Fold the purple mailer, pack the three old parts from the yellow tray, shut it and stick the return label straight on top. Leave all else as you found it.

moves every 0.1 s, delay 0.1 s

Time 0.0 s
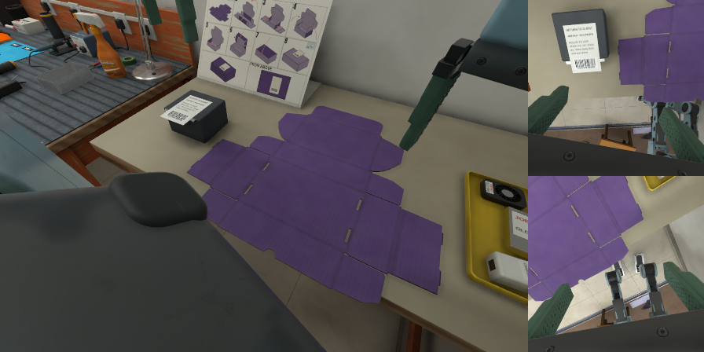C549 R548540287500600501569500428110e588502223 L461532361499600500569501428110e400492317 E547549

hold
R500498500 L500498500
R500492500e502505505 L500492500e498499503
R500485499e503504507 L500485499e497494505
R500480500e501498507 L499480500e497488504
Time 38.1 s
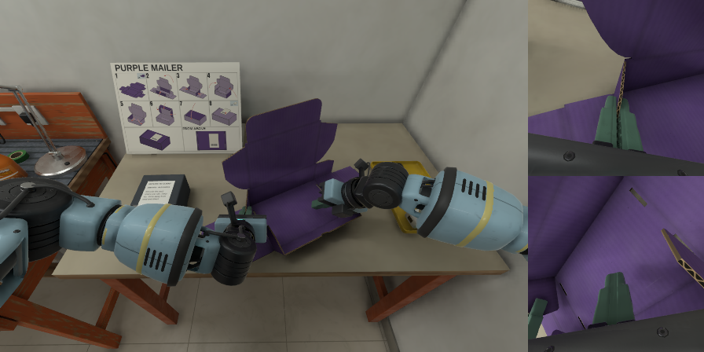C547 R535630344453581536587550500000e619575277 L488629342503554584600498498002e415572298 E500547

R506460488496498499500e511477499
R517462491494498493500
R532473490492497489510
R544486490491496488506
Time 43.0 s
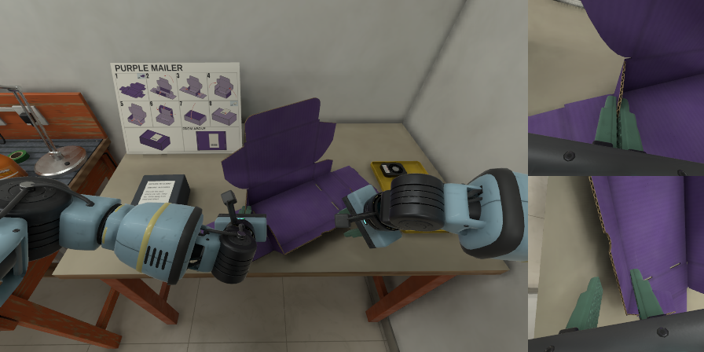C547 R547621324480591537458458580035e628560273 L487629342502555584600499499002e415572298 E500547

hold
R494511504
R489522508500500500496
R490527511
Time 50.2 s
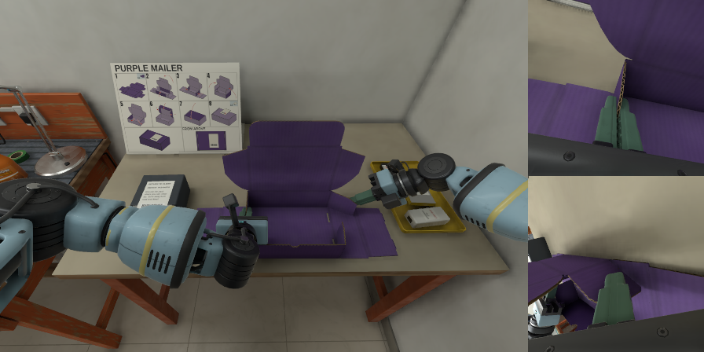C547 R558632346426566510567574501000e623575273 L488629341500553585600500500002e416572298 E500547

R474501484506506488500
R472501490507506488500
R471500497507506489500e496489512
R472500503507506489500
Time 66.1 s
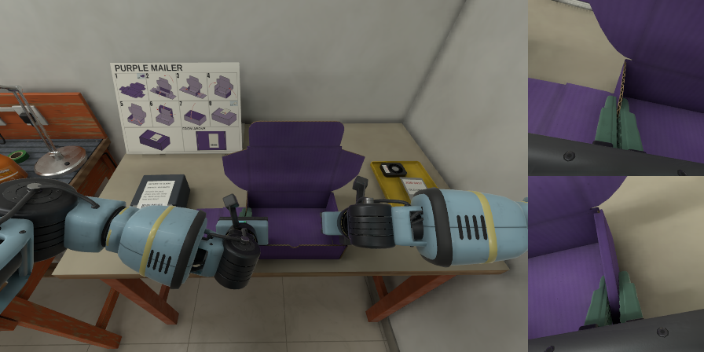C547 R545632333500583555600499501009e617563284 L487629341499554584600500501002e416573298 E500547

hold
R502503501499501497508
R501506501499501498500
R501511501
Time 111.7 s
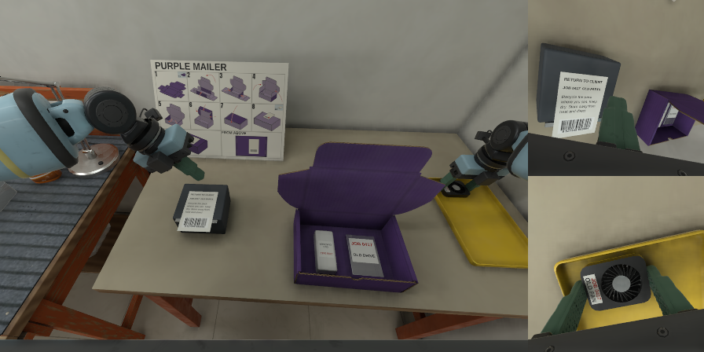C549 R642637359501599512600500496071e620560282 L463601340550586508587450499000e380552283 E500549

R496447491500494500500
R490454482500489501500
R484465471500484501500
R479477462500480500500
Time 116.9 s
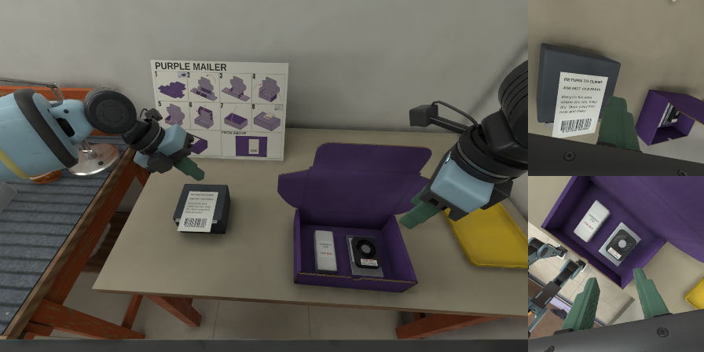C549 R561580303491599509571500570035e635539265 L463601340550586507587450499000e380552283 E500549

R488500501499529500487e490493514
R478523503499529500500e485502523
R472535506500529500484e478507530
R469540506500529500500
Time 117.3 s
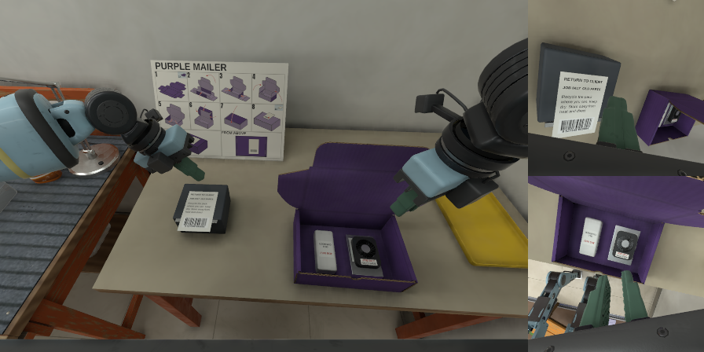C549 R553584305496599512596500529001e628536274 L463601340550586508587450499000e380552283 E500549

R468542506500527500500
R467542506501518500500
R469540505501509500500
R480525503
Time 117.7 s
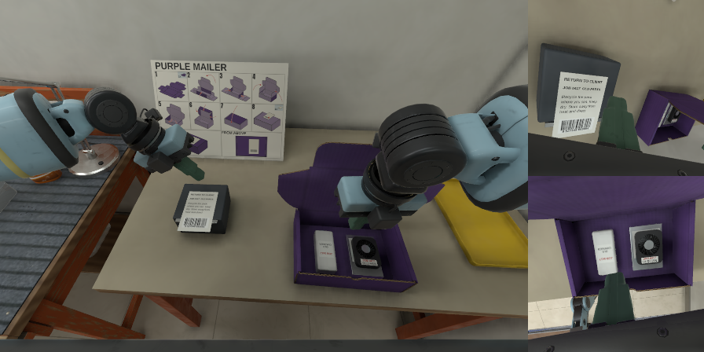C549 R541600307500599512600500502000e619542285 L463601340550586508587450499000e380552283 E500549

hold
R500500500
hold
hold
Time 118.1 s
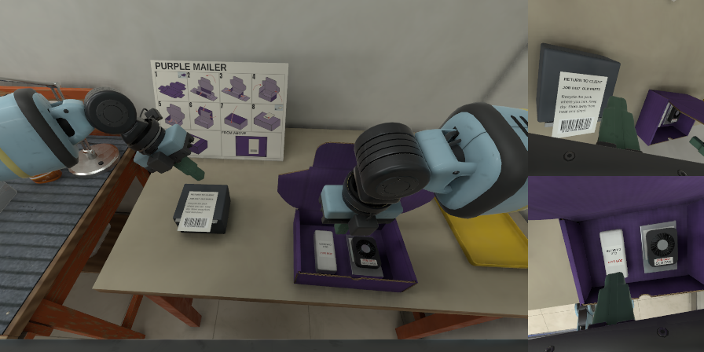C549 R537604307500599512600500501000e614545289 L463601340550586508587450499000e380552283 E500549

B495495497
B487487492
B478479487
B472474484
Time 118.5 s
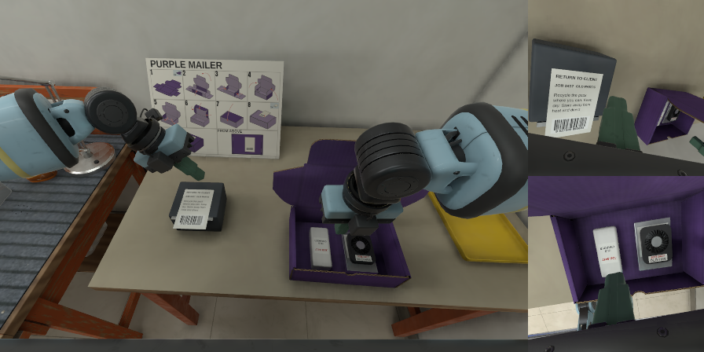C549 R538604307500599512600500501000e613545290 L463602340550586507586450500000e380552282 E500549

B469471482
B470472483
B475476485
B482483489
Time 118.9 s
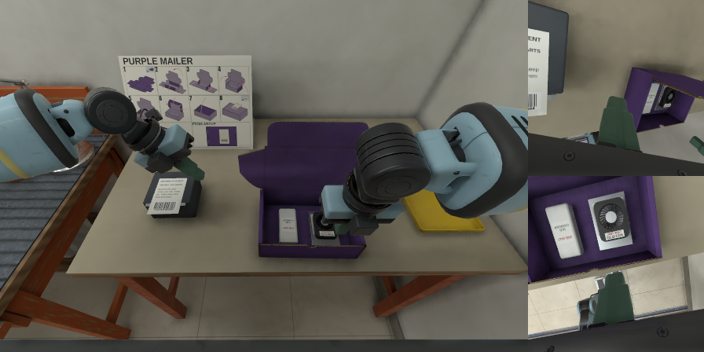C549 R537604307500599513600500501000e614545290 L462601340550586508587450499000e380552283 E500549

B491492494
hold
hold
hold
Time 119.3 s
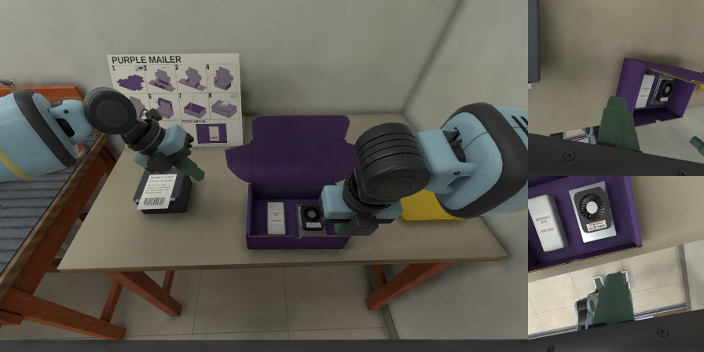C549 R537604307500599513600500501000e614545289 L463601340550586508587450499000e380552283 E500549

hold
hold
hold
hold
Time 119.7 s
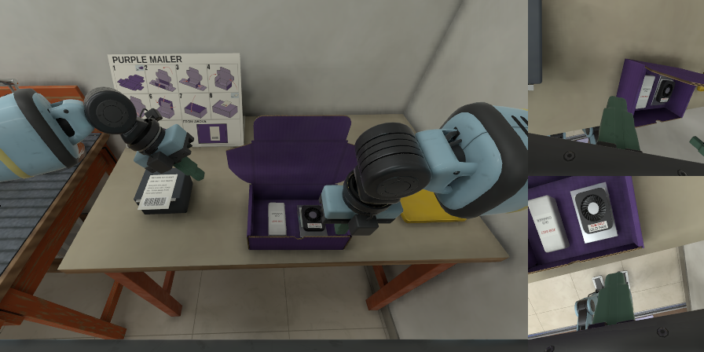C549 R537604307500599513600500501000e614545289 L463601340550586508587450499000e380552283 E500549

R517500514500500503500 L511485497501502500500
R535499528499500506500 L522470493503505500500
R543498533498499513500 L523470493508512499500
R540498532497499519500 L516480495512518499510
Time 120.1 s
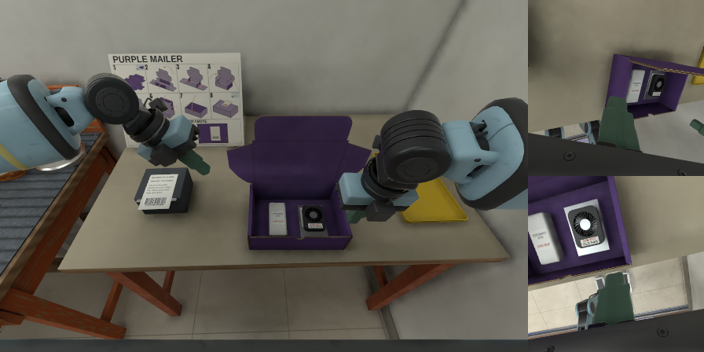C549 R547604315493599511600507501000e621546283 L468593339551586508586450493000e382550284 E500549

R538498533497499521500 L511484497514521499509
R537497533498499521500 L510484497515522498511
R537497533498499521500 L511484497515523498500e502496502
R535496535497498521500 L512484497514523499512
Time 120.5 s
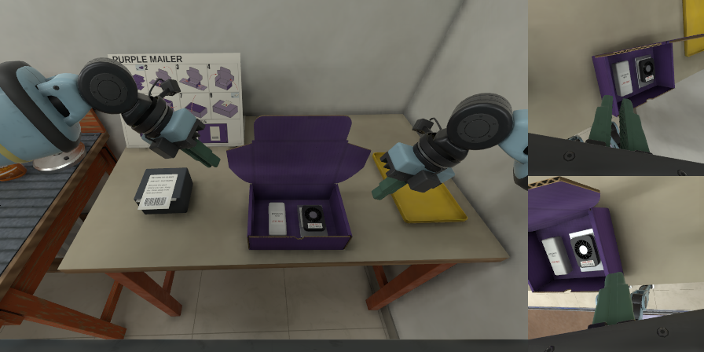C549 R564603329463593507593537501000e633549268 L474586337555583509577454456016e383549285 E500549

R526494541497498521500e494507508 L512485499514522499500
R514493545498499521500e484509523 L512486501514521498508
R499493546498499519500e475512531 L510487505514520498500
R488493545498499518500e467513537 L509488507513520499507
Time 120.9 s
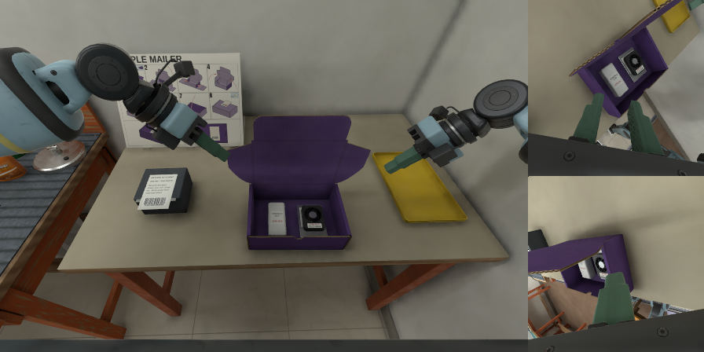C549 R573600347436577502577564501000e631553271 L479580337559580507556465425030e385548287 E500549

R474496537499499513500 L510490510513520499500
R460502525 L509492513514521499508
R463503513 L508492515515522498500
R482501504 L507493515515522498504
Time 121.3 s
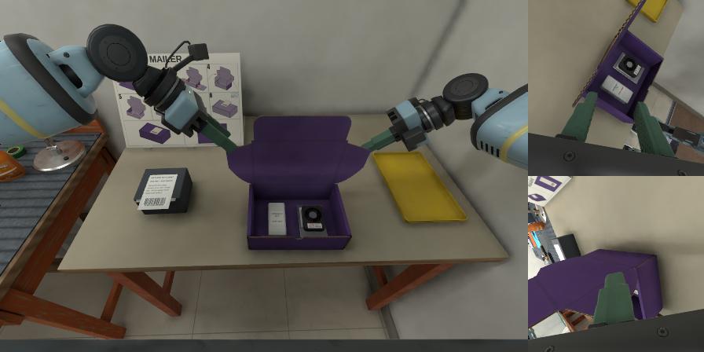C549 R560600361425567499567575501000e618558285 L483576342562578504529482406045e390548291 E500549

R497500500500501500500 L509493519513520499500
L511491524511516500500
L509492520507510500500
L503497510503504500500
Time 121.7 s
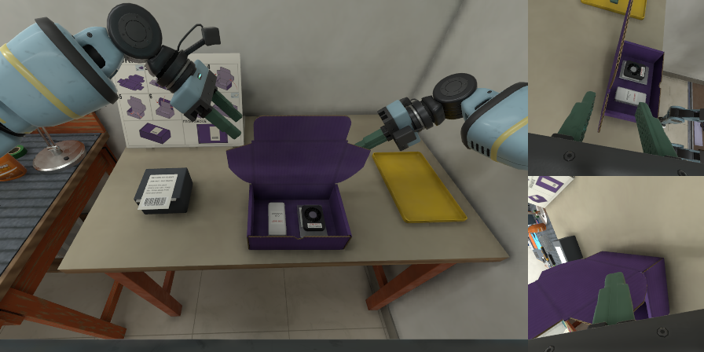C549 R558600361426567500567574500000e616558286 L487572351564577500502499400049e398549296 E500549

hold
hold
L504500500500499500495
R500501501 L521502500e512497506
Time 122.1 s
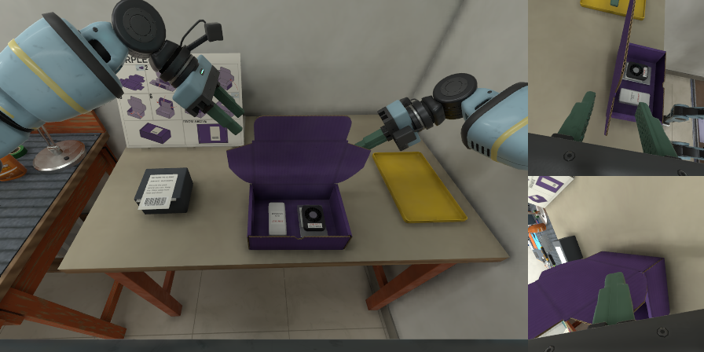C549 R558600361426567500567574500000e616558286 L487572352564577500500500400047e401549298 E500549

L540503500500500500493e525495511
R499500500 L549504500499500500500
L547504501499500500485
L528504504497500500500
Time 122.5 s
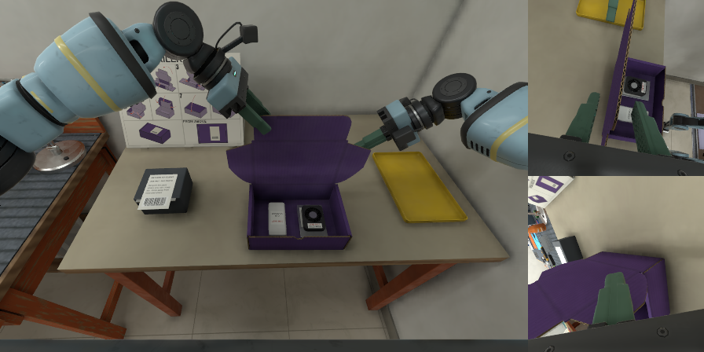C549 R557600361426567500567574500000e616558286 L504573352564577499500499400033e410548301 E500549

L509501509495500500474
L500500512494500500500
L500501510494500500500
L500501506
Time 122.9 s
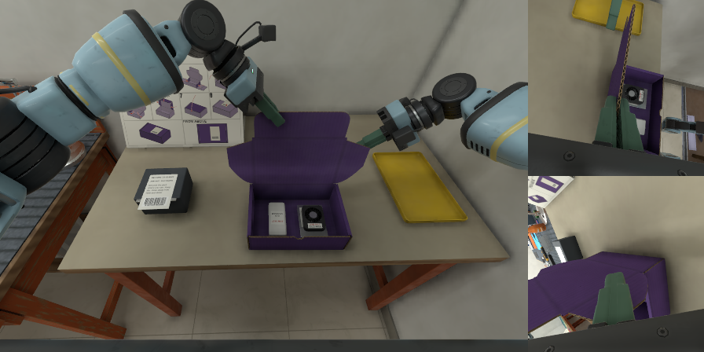C549 R557600361426567500567574500000e616558286 L508573356564576493500491400002e423547304 E500549

R500500498 L500501502499500500500
R500499487 L500502500
R500497475 L500503500
R499497471502502499500e527495474
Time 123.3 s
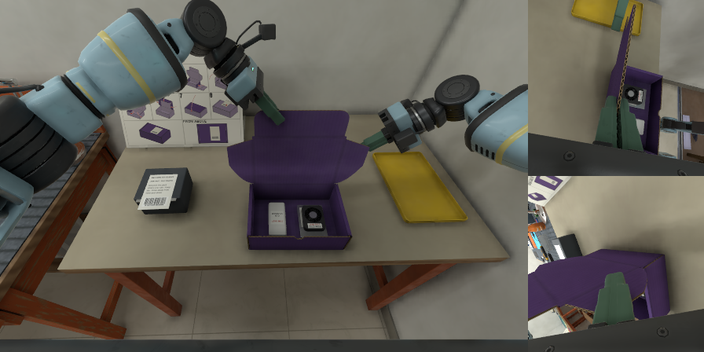C549 R558599357426567500567574500000e618558284 L508573357564576492500489401002e423547305 E500549

R496497472504504498500e527493473
R490498475505505496500e522492476
R484498478505505495500
R478499482505505494500
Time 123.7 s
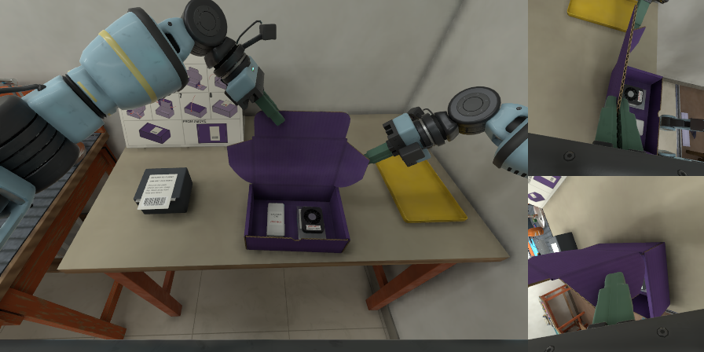C549 R555598347429570510570571500000e628556274 L508573356564576490498489401002e424547305 E500549

R475500488506505493500
R473501495506505493500
R473501502506505493500
R475501507505505494500
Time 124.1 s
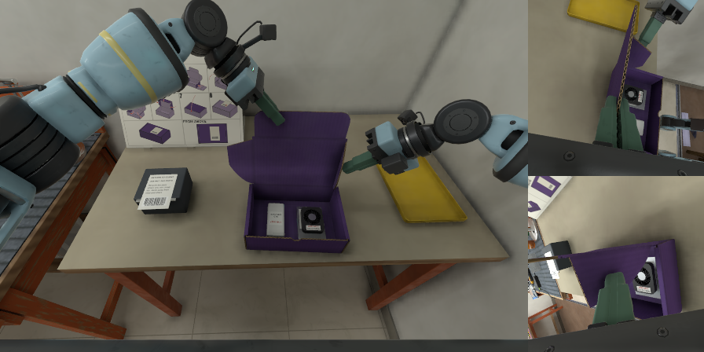C549 R545598343437575522577564500000e630553272 L508573356564576490498489401002e424547305 E500549

R478501512505504495500
R483501514505503495500
R487501515505503495500e488494514
R491501513504502497500 L500503500500499500500
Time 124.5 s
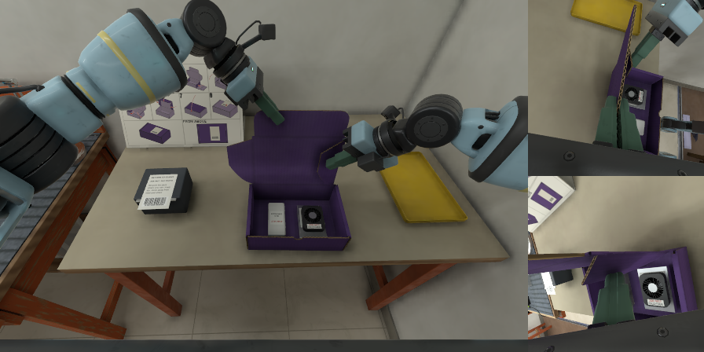C549 R537598347445578531582558500000e626551278 L508573357564576492500490401002e423547305 E500549

R495501510502501499500
R498501506
hold
hold
